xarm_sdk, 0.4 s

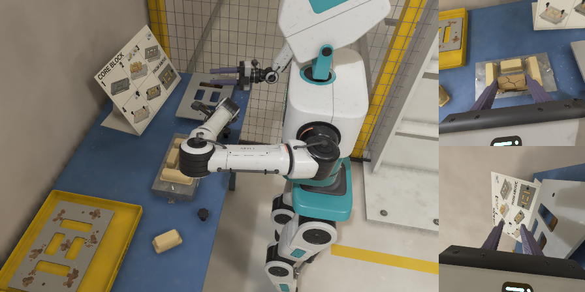R 464 -418 938, 97 23 0, 0 0 -100, 47. L 454 28 934, 52 -1 -86, -1 -100 0, 75. Base. Camera 177 921 1942, 13 -67 -73, -98 -19 0
right.set_servo_cartesian([464.4, -418.5, 937.5, -90.1, -0.1, -76.7])
right.set_gripper_position(315)
left.set_servo_cartesian([454.5, 28.2, 933.8, 179.9, -31.0, -0.8])
left.set_gripper_position(499)
base.move(0.0, 0.0, 0.0)

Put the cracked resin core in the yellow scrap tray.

right.set_servo_cartesian([464.4, -418.5, 937.7, -90.1, -0.1, -76.7])
left.set_servo_cartesian([497.6, 108.8, 943.2, 179.9, -31.0, -0.6])
left.set_gripper_position(432)
base.move(-0.2, 0.0, 0.0)
